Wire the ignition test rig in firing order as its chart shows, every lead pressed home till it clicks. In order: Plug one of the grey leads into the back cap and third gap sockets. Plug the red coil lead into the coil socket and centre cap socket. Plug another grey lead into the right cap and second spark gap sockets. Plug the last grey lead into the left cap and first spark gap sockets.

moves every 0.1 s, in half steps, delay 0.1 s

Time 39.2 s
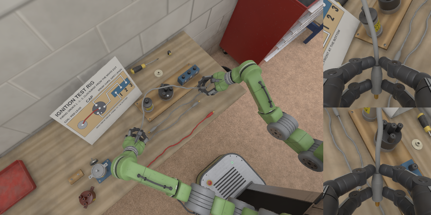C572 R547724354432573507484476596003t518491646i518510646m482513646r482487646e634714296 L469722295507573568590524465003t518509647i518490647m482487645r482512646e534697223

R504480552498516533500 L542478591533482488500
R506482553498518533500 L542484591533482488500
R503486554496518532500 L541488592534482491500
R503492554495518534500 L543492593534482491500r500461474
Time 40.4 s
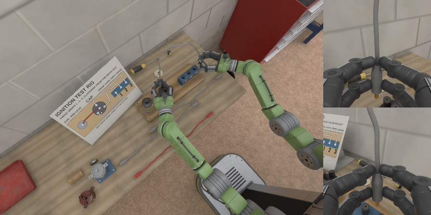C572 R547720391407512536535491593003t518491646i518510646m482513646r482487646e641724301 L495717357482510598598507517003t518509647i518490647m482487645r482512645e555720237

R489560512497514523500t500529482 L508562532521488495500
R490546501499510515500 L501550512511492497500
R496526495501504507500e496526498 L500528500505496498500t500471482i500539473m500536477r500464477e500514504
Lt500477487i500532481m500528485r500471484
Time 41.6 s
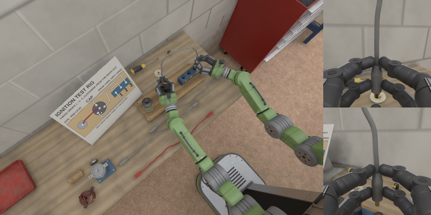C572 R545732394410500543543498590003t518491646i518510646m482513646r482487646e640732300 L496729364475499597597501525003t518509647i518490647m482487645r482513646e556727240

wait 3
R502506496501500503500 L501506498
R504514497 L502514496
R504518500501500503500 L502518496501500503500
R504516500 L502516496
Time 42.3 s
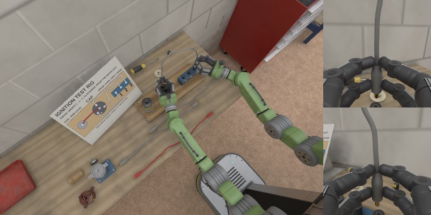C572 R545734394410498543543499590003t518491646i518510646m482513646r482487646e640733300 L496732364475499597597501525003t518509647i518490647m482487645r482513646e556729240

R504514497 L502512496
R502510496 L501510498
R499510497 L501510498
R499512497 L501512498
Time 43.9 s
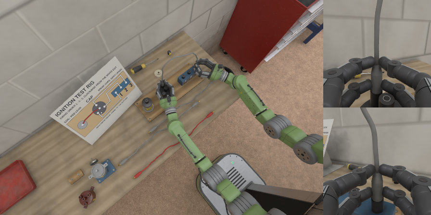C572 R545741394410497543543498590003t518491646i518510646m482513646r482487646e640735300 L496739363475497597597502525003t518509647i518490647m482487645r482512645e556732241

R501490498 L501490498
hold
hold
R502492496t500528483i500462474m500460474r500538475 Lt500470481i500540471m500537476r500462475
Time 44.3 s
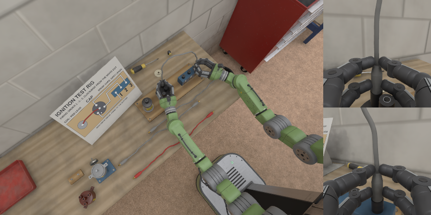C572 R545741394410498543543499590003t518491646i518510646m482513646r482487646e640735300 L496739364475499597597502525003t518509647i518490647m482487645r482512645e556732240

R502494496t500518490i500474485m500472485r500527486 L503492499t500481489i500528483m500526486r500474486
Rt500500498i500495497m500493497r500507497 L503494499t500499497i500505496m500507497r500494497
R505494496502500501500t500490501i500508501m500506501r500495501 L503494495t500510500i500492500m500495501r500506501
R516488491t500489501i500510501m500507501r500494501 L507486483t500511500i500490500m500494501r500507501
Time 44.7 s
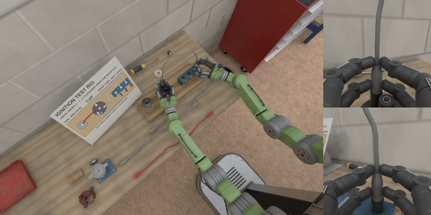C572 R545741394410498543543499590006t518489645i518511645m482514646r482485646e640735299 L496739363475499597597502525006t518511645i518489646m482486645r482514646e557732240

R529478484t500490501i500512501m500507500r500494500 L509476466500502500500t500511501i500489500m500493501r500507501
R543472471500496491500t500496500i500506500m500504500r500496500 L511468442494504503500t500504501i500495501m500496501r500504501
R547468464503490481500t501500500i500501500m500501500r500499500 L506466426486508506500m500499500r500501500
R535480455504486475500t500501500m500499500 L493480417478514507500t500499500
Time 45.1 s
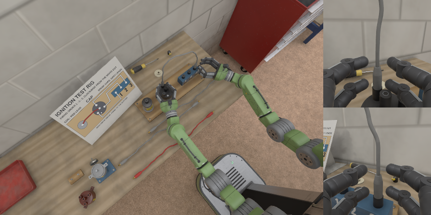C572 R553735389409503541540495591025t518480646i518520646m482520647r482480646e645735294 L498733353478503598597505522025t518520647i518480647m482480647r482520647e560730231

R518498450503482470500 L478498413473518508500t500499500i500501500m500501500r500499500
R508508447503482465500 L472508412469520511500
R506510446505482466500 L469508413468520510500
R507510445505480466500 L470508411468520510500
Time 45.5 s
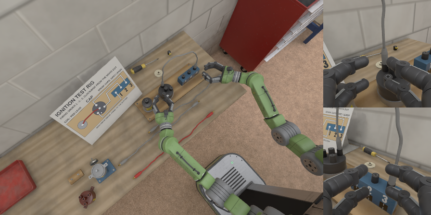C572 R556736378407524530526484595023t518480646i518519646m482519647r482480646e648733290 L493734334490523597599515506023t518519647i518480647m482481646r482519647e558727224

R507508445503480465500 L472508412468520510500
R507508445503482465500 L474506413468520510500
R507508445503482465500 L473506415468520510500
R507508445503480465500 L473508415468520510500
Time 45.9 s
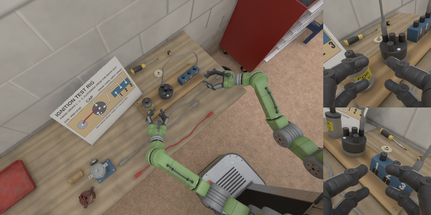C572 R558738366413546519509477597023t518480646i518519646m482519646r482480646e648729288 L487736315501544590597522488023t518519647i518480647m482481646r482519647e552722220

R506510446505480466500 L473506415468522510500
R505510448505480466500 L475506416467522512500
R505508448503480465500 L474508418467520512500
R505508448503480465500 L476506419468520510500
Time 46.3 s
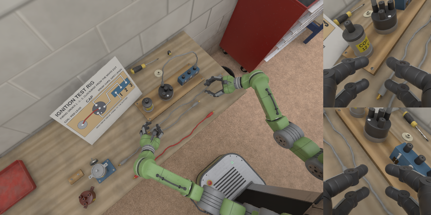C572 R559740354425566509489474596023t518480646i518519646m482519646r482480646e645725287 L481739297508564576591525469023t518519647i518480647m482481646r482519647e545715219

R505508448504482463500 L477506420468520510500e463470496
R505508448504482463500 L477506420467520512500e465476502
R506508451505480466500e476482503 L476508421468520510500e468474501
R506508451504480468500e474484502 L475508423468520510500e479484500
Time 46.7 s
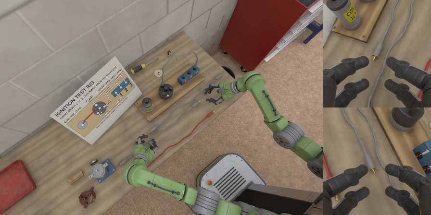C572 R560742343444583503470476592023t518480646i518519646m482519646r482480646e641720287 L475741279512581558584523450023t518519647i518480647m482481646r482519647e538710218

R504508450503482465500 L477506424467520512500
R503506452503482465500 L477504424467520512500
R506508451503482465500 L478506422468520510500
R505508453505482466500 L480508423468520510500
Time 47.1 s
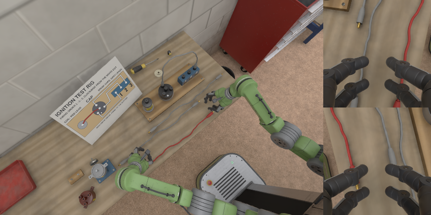C572 R561745333466594499453484587023t518480646i518519646m482519646r482480646e636715285 L470743262512593535574516434023t518519647i518480647m482481646r482519647e534706217

R504512454504482468500 L481512426468520510500
R504526463502482467500 L484524437467520512500
R503536474504482468500 L488538450469520511500
R501540485503486474500 L494544474476516507500
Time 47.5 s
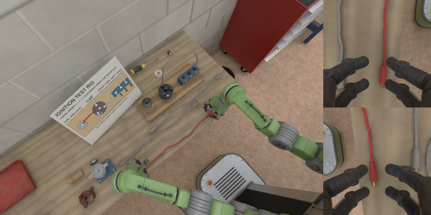C572 R562750325491600499439495579023t518480646i518519646m482519646r482480646e629711284 L466749247508599512563504422023t518519647i518480647m482481646r482519647e532707218

R500536496503490481500 L501542494484510505500
R503522499 L504524500491504504500
L504506500
R505498498500500500500
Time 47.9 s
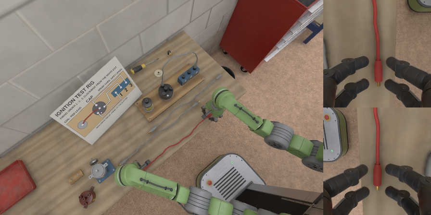C572 R562756324499600500435499576023t518480646i518519646m482519646r482480646e627712284 L465755246506600504559500419023t518519647i518480647m482481646r482519647e533711219

hold
hold
hold
hold
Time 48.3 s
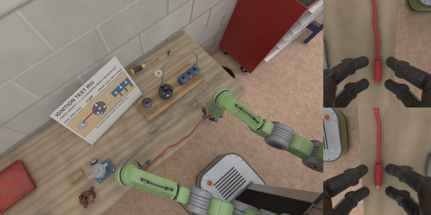C572 R562756324500600500435500576023t518480646i518519646m482519646r482480646e626712284 L465755246505600504559500419023t518519647i518480647m482481646r482519647e533711219

R504498502
hold
hold
hold
R504512502500502500500 L501510498498498504500
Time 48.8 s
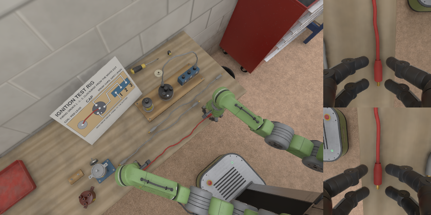C572 R563755324500600500435500576023t518480646i518519646m482519646r482480646e627712284 L465755246505600504559500419023t518519647i518480647m482481646r482519647e533711219

R505526503 L498524495497496505500
R504536505500502500500 L498536492496494507500
R504538505500504500500 L496538491494492508500
R504532502 L498534495
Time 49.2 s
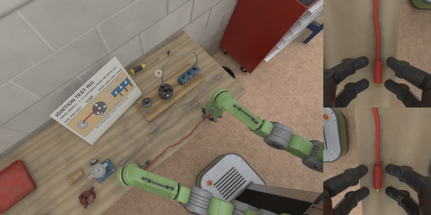C572 R563762325500600500436500577023t518480646i518519646m482519646r482480646e627715285 L464761245502600501562500422023t518519647i518480647m482481646r482519647e534716219

R503526499 L501526498
R503518499 L503518499
R503512499 L504512500
hold
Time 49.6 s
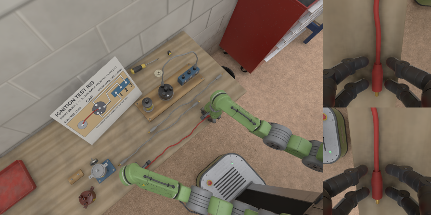C572 R563767325500600500437500578023t518480646i518519646m482519646r482480646e627717284 L464767245500600500563500422023t518519647i518481647m482481646r482519647e535719219

L504502500
hold
hold
Rt500505500i500496500m500496500r500504500 Lt500495500i500505500m500505500r500495500
hold
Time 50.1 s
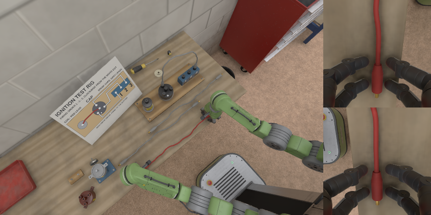C572 R563767325500600500437500578022t518481646i518519646m482519646r482481646e627717284 L464767245500600500563500422022t518519647i518481647m482481647r482519647e535719219

Ri500495500m500495500r500504500 Lt500494500r500495500
Rt500505500i500495500m500495500r500504500 Lt500494500i500505500m500505500r500495500
Rr500504500 Lt500495500i500505500m500501500r500499500
Rt500505500i500495500m500501500r500500501 Lt500494500i500505500
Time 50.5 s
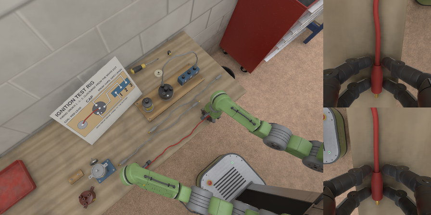C572 R563767325500600500437500578010t518488646i518513646m482515647r482484647e627717284 L464767245500600500563500422008t518511647i518487647m482485647r482515647e535719219

Rt500505500i500495500m500501500 Lt500494500i500505500
R503504499t500499500i500495500r500499500 Lt500499500i500501500m500501500r500498500
Rt500506497i500491496m500489496r500510496 Lt500487494i500518492m500519493r500481493
Rt500518491i500474486m500472487r500527487 Lt500476486i500534480m500535481r500466481
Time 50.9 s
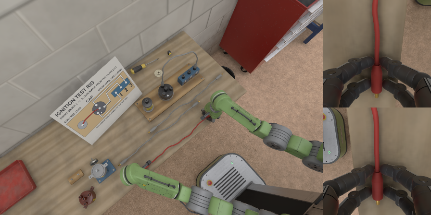C572 R563767325500600500437500578006t518488647i518511647m482515647r482485647e627717284 L464767245500600500563500422005t518510647i518489647m482485647r482514647e535719219

Rt500529483i500462474m500460475r500540475 Lt500468479i500543469m500544470r500457470
Rt500530481i500460471m500458472r500542472 Lt500469480i500542470r500458471
Rt500529482 Lm500542471
hold
R503488499500502504500r500540473 L502488501504498500500
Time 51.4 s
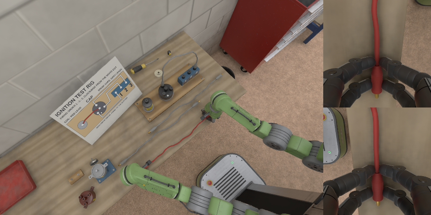C572 R563767325500600500437500578003t518491646i518510646m482513646r482487646e627718284 L464767245500600500563500422003t519509647i518490646m482487646r482513646e535719219

R503464499499506511500 L503462499508494498500
R504434500497510519500 L501430498514492496500
R507412499496514525500 L504408497521490495500
R504406500496516529500 L507400504524486493500
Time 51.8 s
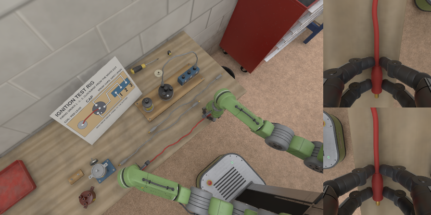C572 R563757325490599499442494581003t518491646i518510646m482513646r482487646e632714283 L463757245502600508566504425003t519509647i518490646m482487646r482513646e534712217

R496414503495516531500e520494501 L510406515528484490500
R488430505495516531500 L513420527530484491500
R482446508496516529500 L515438540531484489500
R477454508496516529500 L519450544531484489500
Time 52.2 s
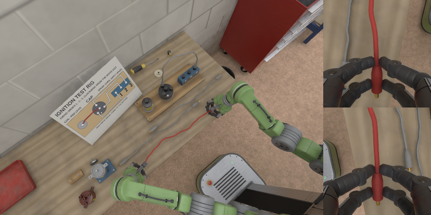C572 R560740326467594499454485588003t518491646i518510646m482513646r482487646e636714283 L466739250506596529575515436003t519509647i518490646m482487646r482513646e534701214

R476462507495516531500 L522452548531484489500
R476464507496516532500 L523454546531484489500
R477462508496516532500 L523456546532484490500
R476462507496516532500 L522456548532484492500
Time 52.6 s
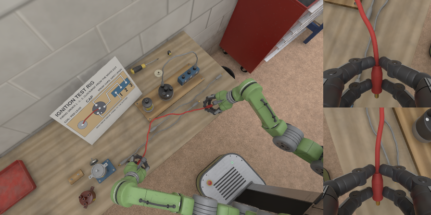C572 R554731328446584502470479593003t518491646i518510646m482513646r482487646e639716282 L470729261508586550584521450003t519509647i518490646m482487646r482513646e537699212

R474464506496518532500 L522456548530484491500
R473466508496518532500 L523458551531484489500
R473466508496516532500e506510497 L523460551532484490500e521526500
R473466508496516532500e506504497 L524462552532484492500e522532501
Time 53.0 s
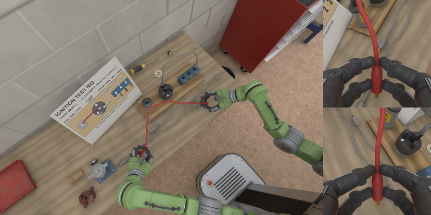C572 R547723330429570508488477596003t518491646i518510646m482513646r482487646e641719281 L474719272507572569591524466003t519509647i518490646m482487646r482513646e541702212

R472466510496516532500 L524462552532484492500
R468466508496516532500 L525462554532484492500
R467470507496518532500 L527466555531484489500
R466472509496518532500 L526468557531482489500
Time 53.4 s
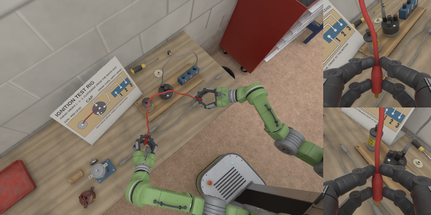C572 R539716333416552515504479598003t518491646i518510646m482513646r482487646e642722279 L479711284501554584596524484003t519509647i518490646m482487646r482513646e547708212

R463474510496516532500 L525468559532482492500
R463474510498516533500 L527470560532484492500
R461476509498518533500 L528472563532484492500
R459476510496518532500 L528474563532484492500
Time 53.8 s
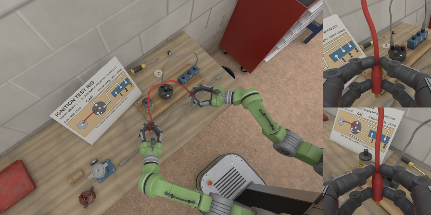C572 R531710335409532525521484596003t518491646i518510646m482513646r482487646e642726278 L484704298493534594598518501003t519509647i518490646m482487646r482513646e555714213

R457478509496516532500 L528474563532484492500
R459484510496516532500 L529476561532482492500
R463492510496518532500 L528482558532482492500
R472504505498516529500 L520496547529484493500
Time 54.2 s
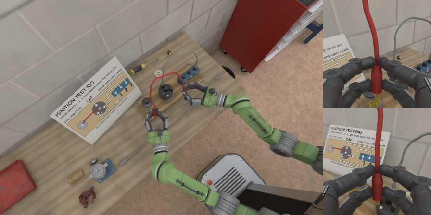C572 R521705338408511536536494593003t518491646i518510646m482513646r482487646e638729277 L489698312482513598598509517003t519509647i518490646m482487646r482513646e563719214

R484518500499512522500 L512516529522488493500
R494522499500508513500 L505522512514494496500
R499512497499502506500 L504512502507498499500
R501502498 L503500499
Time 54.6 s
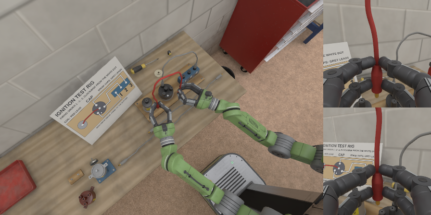C572 R518708339410499543543500590003t518491646i518510646m482513646r482487646e638731276 L491701317475500597597502525003t519509647i518490646m482487646r482513646e567723214

hold
hold
R503504499 L503502499
R503516499e495528502 L503516499e495532504
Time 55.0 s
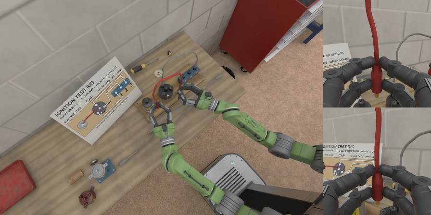C572 R518708339410499543543501590003t518491646i518510646m482513646r482487646e638731276 L491701317475500597597502525003t519509647i518490646m482487646r482513646e567724214

R503532499e496544503 L503532499e496548503
R500544500e496552503 L500546500e496554503
R500548500e497550501 L501548498e499550502
R503556499e501550498 L503554499e503552499
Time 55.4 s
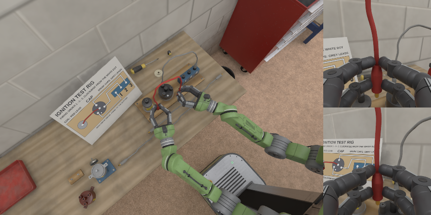C572 R517718339410499543543501590003t518491646i518510646m482513646r482487646e638742276 L491711317475500597597502525003t519509647i518490646m482487646r482513646e566735214

R504550497e501548498 L503550499e500548500
R504542497e500546500 L503542499e499544502
R503530499e496540503 L503532499e497540501
R503516499e496524503 L503516499e499524502
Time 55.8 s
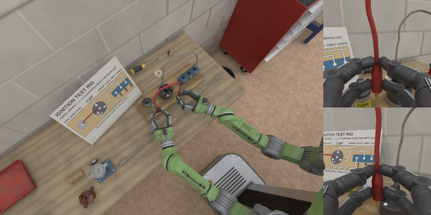C572 R518727339410499543543501590003t518491646i518510646m482513646r482487646e638752276 L491720317475500597597502525003t519509647i518490646m482487646r482513646e566745214

Le499508502
hold
hold
hold
